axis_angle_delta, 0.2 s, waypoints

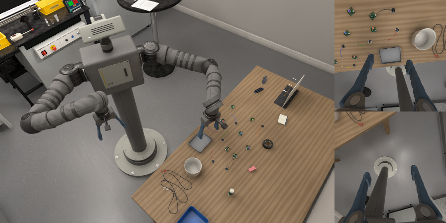R 409 -121 281, 1 2 -100, 19 -98 -2, 124. L 566 381 188, 0 0 -100, 16 -99 0, 99. Camera 1150 -24 1300, -58 17 -80, 36 93 -6

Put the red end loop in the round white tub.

right position: 4.3 -3.4 0.2; rotation: 0.62 -0.53 -0.58 6.1
left position: 1.9 -6.0 -1.4; rotation: 0.00 0.00 -1.00 8.0; gripper: 8.4
